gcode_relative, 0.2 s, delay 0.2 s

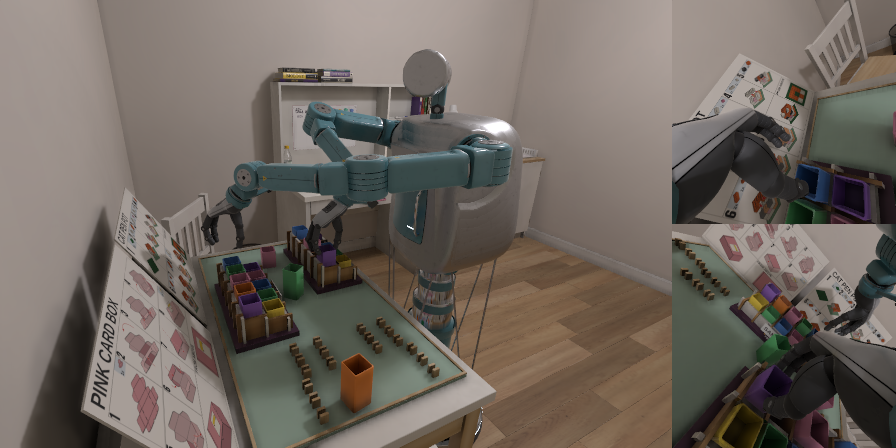R 413 47 126, 1 -1 -100, 98 19 1, 40, tips 15 17 124, 24 72 125, 6 71 125. L 682 9 160, 0 0 -100, -83 56 0, 63, tips 15 -7 124, 24 -85 126, 6 -86 126. Base. Camera 651 943 564, -27 -89 -37, -96 28 2

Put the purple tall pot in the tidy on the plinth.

T1 G91 G1 X0.5 Y-0.8 Z-1.3 A0.0 B0.0 C0.0 S24.9
T2 G91 G1 X0.0 Y0.0 Z0.0 A0.0 B0.0 C0.0 S63.2
